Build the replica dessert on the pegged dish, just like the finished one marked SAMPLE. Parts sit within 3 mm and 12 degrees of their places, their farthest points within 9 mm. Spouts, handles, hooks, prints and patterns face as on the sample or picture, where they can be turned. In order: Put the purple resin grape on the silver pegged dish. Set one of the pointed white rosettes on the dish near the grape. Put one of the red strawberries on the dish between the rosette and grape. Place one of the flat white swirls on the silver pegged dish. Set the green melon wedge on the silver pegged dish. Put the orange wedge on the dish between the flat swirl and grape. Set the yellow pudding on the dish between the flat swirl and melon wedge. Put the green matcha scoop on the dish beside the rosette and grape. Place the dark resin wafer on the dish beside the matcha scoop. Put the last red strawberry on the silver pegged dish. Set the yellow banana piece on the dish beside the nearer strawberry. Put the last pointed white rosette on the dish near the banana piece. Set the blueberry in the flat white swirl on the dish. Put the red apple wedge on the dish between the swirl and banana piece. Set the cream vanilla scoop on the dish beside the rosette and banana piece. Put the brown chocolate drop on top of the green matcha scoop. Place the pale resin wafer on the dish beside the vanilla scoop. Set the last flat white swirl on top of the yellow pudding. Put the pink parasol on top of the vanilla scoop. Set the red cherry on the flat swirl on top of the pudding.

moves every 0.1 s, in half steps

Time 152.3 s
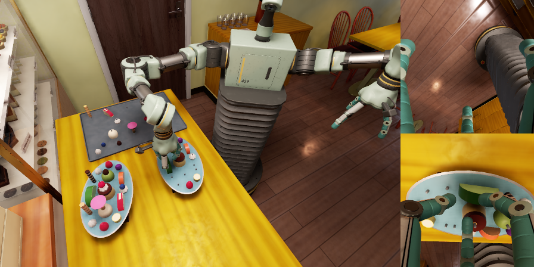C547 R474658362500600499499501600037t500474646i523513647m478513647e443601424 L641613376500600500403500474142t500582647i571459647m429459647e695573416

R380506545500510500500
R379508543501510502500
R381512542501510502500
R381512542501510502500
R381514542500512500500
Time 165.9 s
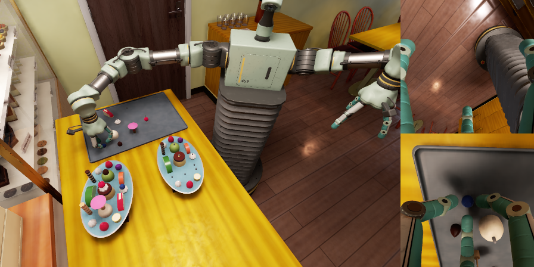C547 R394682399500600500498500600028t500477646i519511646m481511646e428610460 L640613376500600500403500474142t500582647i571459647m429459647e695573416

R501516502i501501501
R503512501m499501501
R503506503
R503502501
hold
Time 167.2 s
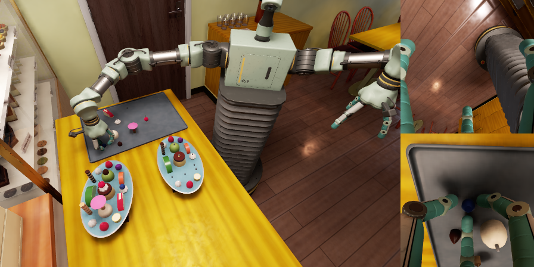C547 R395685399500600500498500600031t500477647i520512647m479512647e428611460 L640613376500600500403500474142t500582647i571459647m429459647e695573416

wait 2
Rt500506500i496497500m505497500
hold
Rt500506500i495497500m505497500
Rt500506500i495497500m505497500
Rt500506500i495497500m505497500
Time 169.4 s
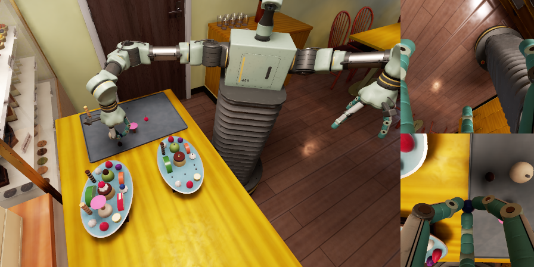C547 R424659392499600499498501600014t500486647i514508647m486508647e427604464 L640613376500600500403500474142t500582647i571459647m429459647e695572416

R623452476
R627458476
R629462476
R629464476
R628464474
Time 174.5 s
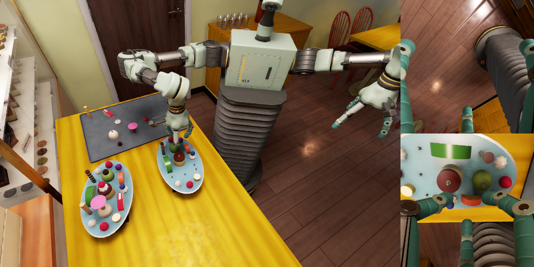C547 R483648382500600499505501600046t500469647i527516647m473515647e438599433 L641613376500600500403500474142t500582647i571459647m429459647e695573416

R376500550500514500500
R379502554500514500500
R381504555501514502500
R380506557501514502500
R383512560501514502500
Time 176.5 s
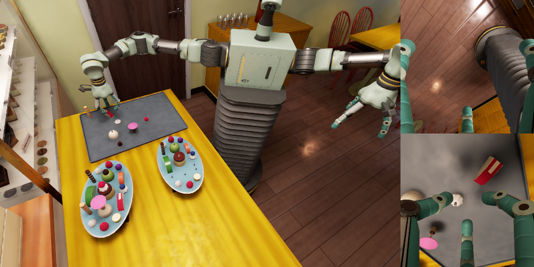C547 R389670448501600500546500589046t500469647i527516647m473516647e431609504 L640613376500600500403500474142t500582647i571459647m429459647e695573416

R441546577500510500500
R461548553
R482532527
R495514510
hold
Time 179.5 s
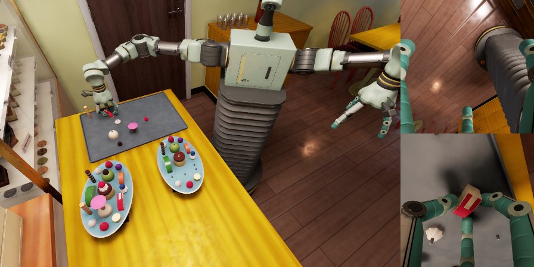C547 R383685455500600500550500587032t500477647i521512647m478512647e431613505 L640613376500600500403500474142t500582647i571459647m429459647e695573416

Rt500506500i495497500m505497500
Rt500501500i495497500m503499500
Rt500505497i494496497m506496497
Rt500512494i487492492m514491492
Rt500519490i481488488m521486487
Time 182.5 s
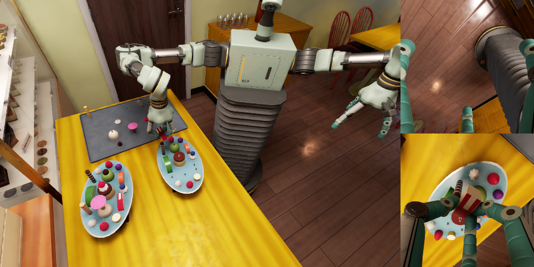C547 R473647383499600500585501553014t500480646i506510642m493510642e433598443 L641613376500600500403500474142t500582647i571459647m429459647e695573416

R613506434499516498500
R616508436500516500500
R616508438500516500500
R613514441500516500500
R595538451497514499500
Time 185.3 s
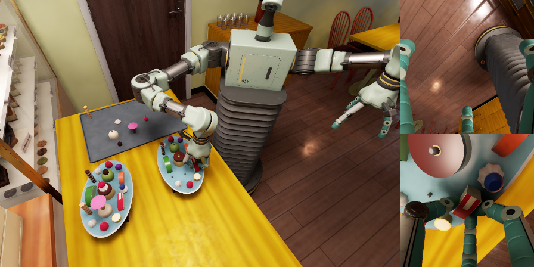C547 R505671365494600494592508538013t500480646i506510642m493510642e453613412 L641613376500600500403500474142t500582647i571459647m429459647e695573416

hold
hold
hold
R499504503t500516492i493492494m508492494
R499498503500500500500t500506497i502498500m498498500
Rt500495500i514505504m486504504
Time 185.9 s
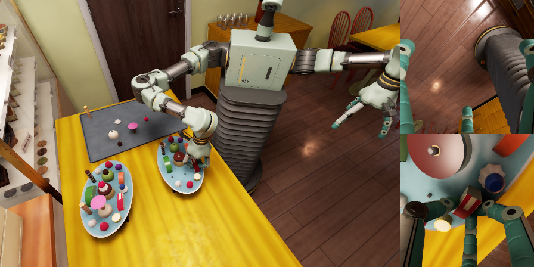C547 R505671365493600494592508538015t500480646i507511642m493511642e453613412 L641613375500600500403500474142t500582647i571459647m429459647e695573416

R501498504t500490501i519504505m482507505
R501496504t500490501i519507505m481507505
R501490504i512503502m488503502
R499470503t500498500i504501501m495499501
R497446503m499498500
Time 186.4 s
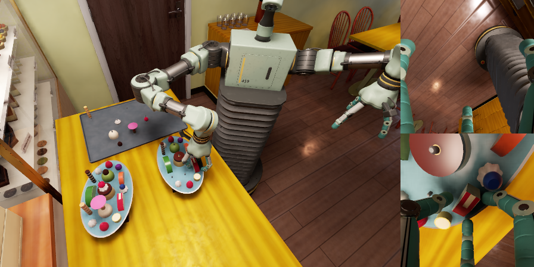C547 R505669365493600494592508538046t500470647i527516647m473516647e453612412 L641613376500600500403500474142t500582647i571459647m429459647e695573416

R489416506i499499500m501499500
R475400515499502498500t500501500
R444412529499504498500
R414436546501506496500
R390462556501506496500
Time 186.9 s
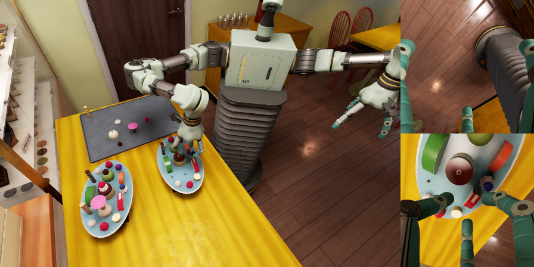C547 R495652370495600494593507536044t500471647i526515647m474515647e447602419 L641613376500600500403500474142t500582647i571459647m429459647e695573416

R383470559500506494500
R383478559498506494500
R384480558498506494500
R385490560499506496500
R385498560501506496500
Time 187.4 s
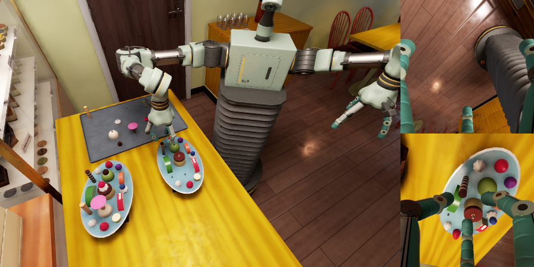C547 R469648383499600493595503532044t500471647i526515647m474515647e433601443 L641613376500600500403500474142t500582647i571459647m429459647e695573416

R384506558501506496500
R384508558500506494500
R383510560498506494500
R383510560498506494500
R385510560499506496500
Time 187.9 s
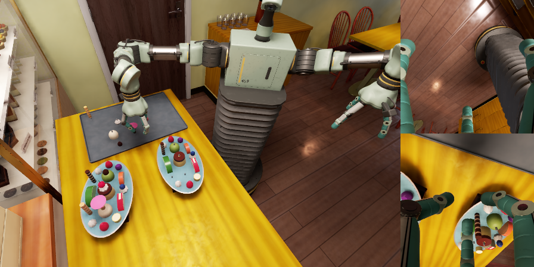C547 R443650396504600492596498527044t500471647i526515647m474515647e427604467 L640613376500600500403500474142t500582647i571459647m429459647e695573416

R387514559499506496500
R389522559499506496500
R390532556499506496500
R390538556499506496500
R392542555499506496500
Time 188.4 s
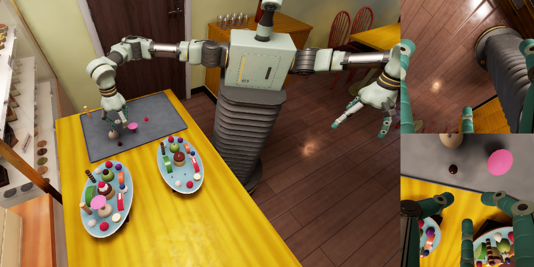C547 R418657408507599491597495523044t500471647i526515647m474515647e427606481 L640613376500600500403500474142t500582647i571459647m429459647e695573416

R394546555499506496500
R402550552499506496500
R429556539
R460556524498504501500
R486540509
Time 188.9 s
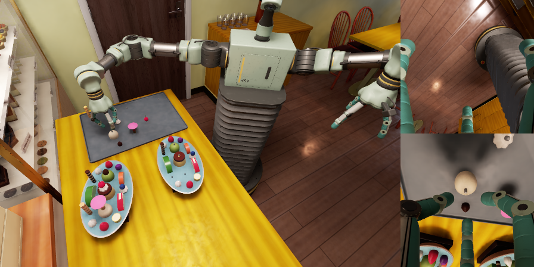C547 R401669416510599490598493520044t500471647i526515647m474515647e427606485 L640613376500600500403500474142t500582647i571459647m429459647e695573416

hold
hold
R503496501
hold
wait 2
R504496501
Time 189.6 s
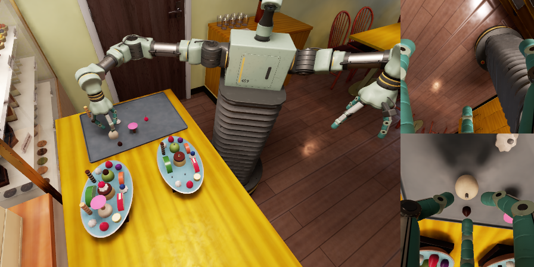C547 R400671416509599489598493519044t500471647i526515647m474515647e427607485 L640613376500600500403500474142t500582647i571459647m429459647e695573416

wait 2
R503496501
hold
R503496501
hold
R503506501t500493500i505503500m495503500
R500524500500498500500
R500542500
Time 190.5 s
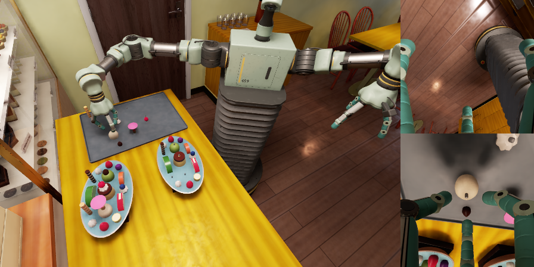C547 R401672416509599489598493520052t500466647i529517647m471517647e427607485 L640613376500600500403500474142t500582647i571459647m429459647e695573416

R501550502
R503548501
R503542501
R503532501
R503520501
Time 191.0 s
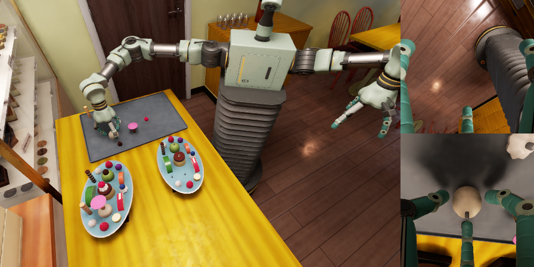C547 R401683416509599490598493520056t500464647i531518647m469518647e427608483 L640613376500600500403500474142t500582647i571459647m429459647e695573416

R503510503
hold
hold
hold
Rt500505500i496497500m505497500
Ri495497500
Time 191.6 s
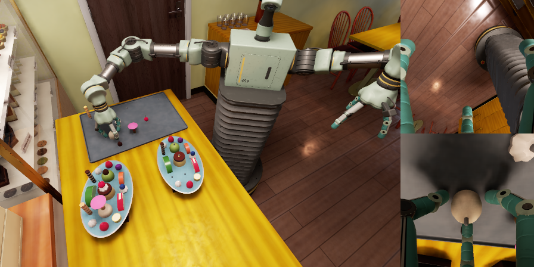C547 R401685416509599490598493520055t500464647i530518647m470518647e427608483 L640613376500600500403500474142t500582647i571459647m429459647e695573416

Rt500505500m505497500
Rt500505500i495497500m505497500
Rt500505500i495497500m505497500
Rt500505500i495497500m505497500
Rt500502499i497499499m503498499
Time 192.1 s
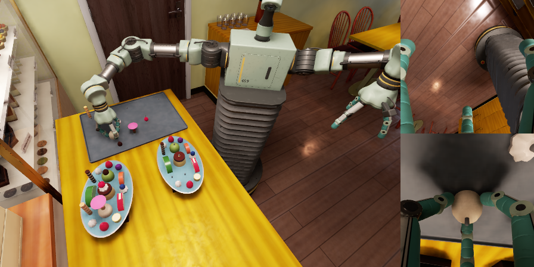C547 R401685416509599490598493520041t500471647i525514647m476514648e427608483 L640613376500600500403500474142t500582647i571459647m429459647e695573416

Rt500505498i493496497m507496497
Rt500508497i489494495m511494495
Rt500510497i488493495m512493495
R503492501
R503472501
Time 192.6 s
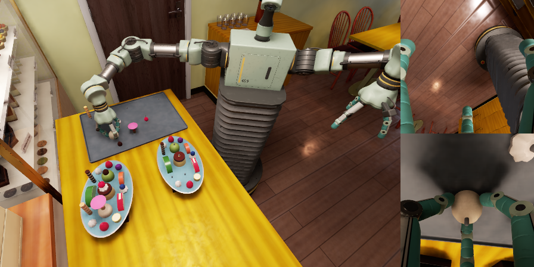C547 R401685416509599490598493520039t500472647i523514647m477513647e427608483 L640613376500600500403500474142t500582647i571459647m429459647e695573416

R508448497
R525426485
R549414471500498500500
R571414455
R585422446500498500500
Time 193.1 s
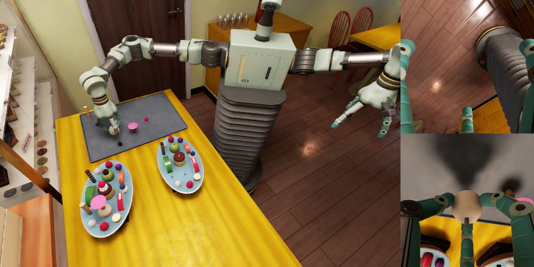C547 R407670412509599489598493521039t500472647i523514647m477513647e427606484 L640613376500600500403500474142t500582647i571459647m429459647e695573416

R592430442500498500500
R594432441500498500500
R597436442500496500500
R600442439e500488437 Le499500498
R604454438499496498500
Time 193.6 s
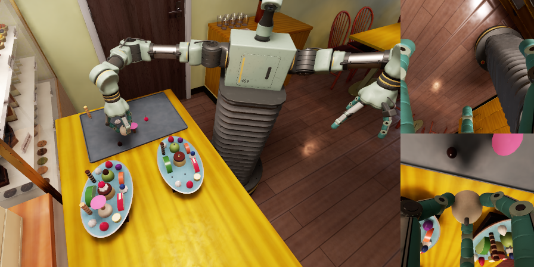C547 R428657398509599490597493523039t500472647i523514647m477513647e427606474 L640613376500600500403500474142t500582647i571459647m429459647e695573416

R605460435
R607468434
R607470434500498500500
R607470434500496500500
R607472434
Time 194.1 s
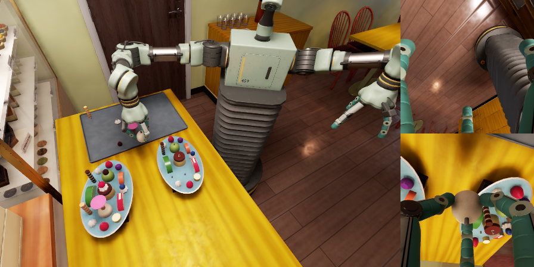C547 R449650385509599490597493524039t500472647i523514647m477513647e429602457 L640613375500600500403500474142t500582647i571459647m429459647e695573416

R607478434499496498500i490492495m512494495
R607484434
R607498434500496500500
R607508434e546496400
R607516434e553500400
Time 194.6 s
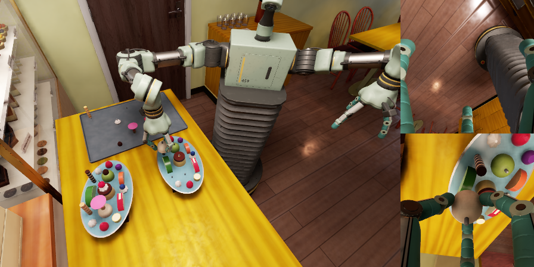C547 R475648368510599491596493527039t500472647i524513646m477514647e436601435 L640613376500600500403500474142t500582647i571459647m429459647e695573416

R605522435499498498500e558506402
R593540443
R573560454i488494496m511494496
R544572475498498501500
R520566489
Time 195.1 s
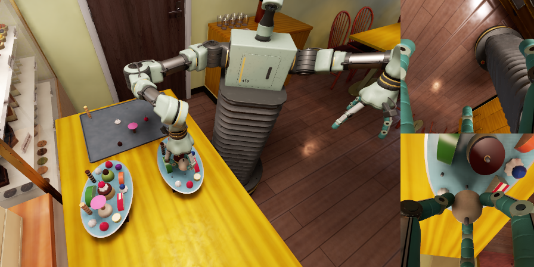C547 R493658356510599491596493528039t500472647i524514647m477514647e447605419 L641613375500600500403500474142t500582647i571459647m429459647e695573416

R504542501
hold
R499502503
hold
hold
hold
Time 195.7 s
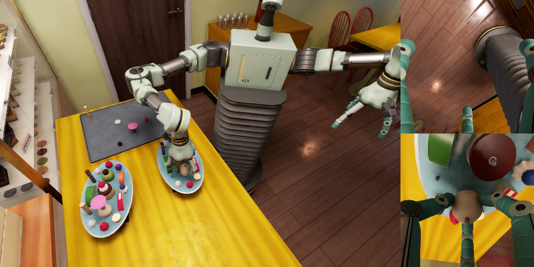C547 R494664356510599490596493529039t500472647i524514647m477514647e447609419 L641613376500600500403500474142t500582647i571459647m429459647e695573416

hold
R499498503
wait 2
R497508503
R497518503m511493495
R497524503
R499522503
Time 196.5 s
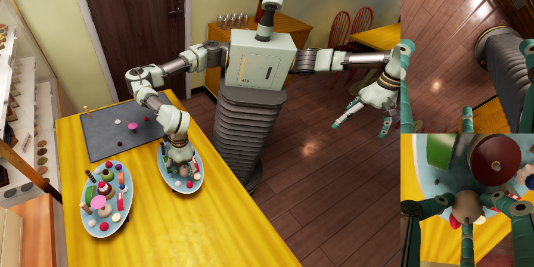C547 R493667356510599490596493529039t500472647i524514647m477513647e447610419 L641613376500600500403500474142t500582647i571459647m429459647e695573416

R499518503
R501516502
R501518504
R501518504
R499516503
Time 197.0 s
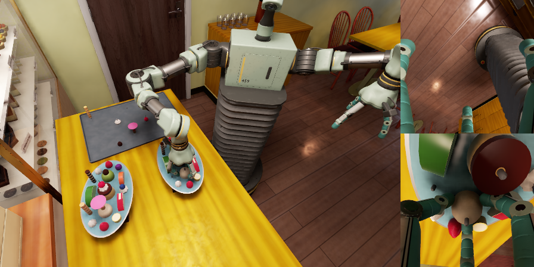C547 R494671356510599490596493529039t500472647i523514647m477513646e447613419 L641613376500600500403500474142t500582647i571459647m429459647e695573416

R499510503
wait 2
R499502503t500504498i495496498m506497498
R497498503t500501500i499500500m501500500
R497496503t500498500i501501500m499501500
R499490503t500497500i502501500m498501500
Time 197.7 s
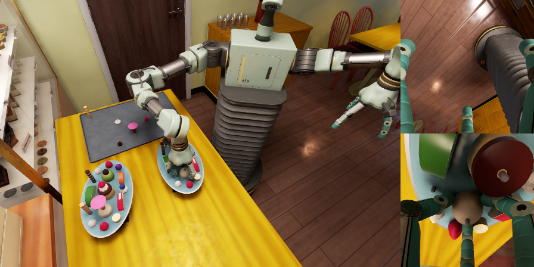C547 R493671356510599490596493529042t500471647i524516647m475515647e447613419 L641613375500600500403500474142t500582647i571459647m429459647e695573416

R499470504t500496500i503501500m497501500
R497442505t500494500i506502500m495502500
R491410510
R476392517500496500500
R444406534501490502500
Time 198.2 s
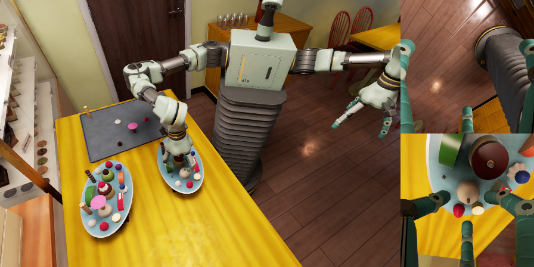C547 R491655358510599490595493530054t500465647i530518647m470517647e445606421 L641613376500600500403500474142t500582647i571459647m429459647e695573416

R414432550503484503500
R393458564503480503500
R386470568505478503500
R384484569504478505500
R384500569504478505500
